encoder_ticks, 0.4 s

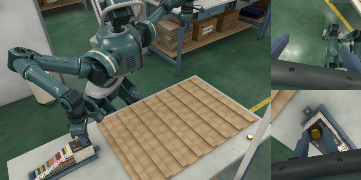R joints 58 140 -64 131 -69 77 143, 152 -490 898, 0 0 -100, 52 -86 0, 30. L joints 171 83 -133 125 -61 115 -135, 273 359 1014, 1 1 -100, 1 -100 -1, 110. Torso joints 262. Base. Camera 615 -836 1570, -40 66 -63, 88 48 -6
2705,3645,1318,3540,1262,2928,3674,30,3988,2995,534,3472,1351,3360,517,110,262,0,0,2048

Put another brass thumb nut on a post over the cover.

2714,3647,1334,3534,1273,2950,3666,30,3989,2995,534,3471,1352,3361,517,110,261,0,0,2048
